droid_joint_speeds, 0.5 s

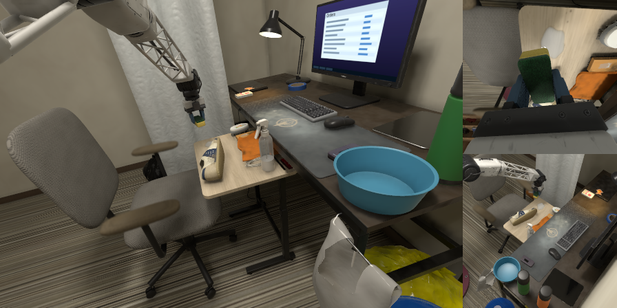R joints -74 48 13 62 0 57 151, 329 1078 164, 0 0 -100, 97 22 0, 41. Camera 318 62 501, 12 86 -49, 96 -23 -16

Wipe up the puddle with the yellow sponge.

[-0.05, 0.14, 0.06, -0.06, 0.00, -0.15, 0.38, 0.62]
